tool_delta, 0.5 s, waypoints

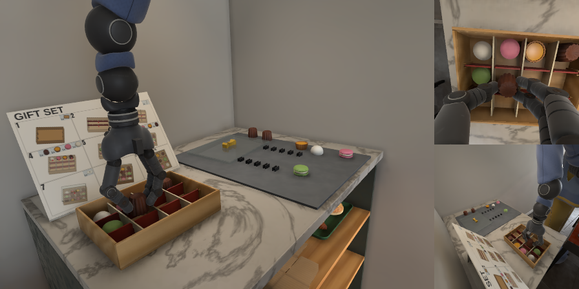R -201 297 548, 0 100 0, 69 0 72, 29, tips 0 -26 176, 15 28 178, -15 23 177. Base. Camera 1225, -2 30 95, 100 6 0

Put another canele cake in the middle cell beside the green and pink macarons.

R501500510500500500485t500514495i500487496m500493498 B500500500
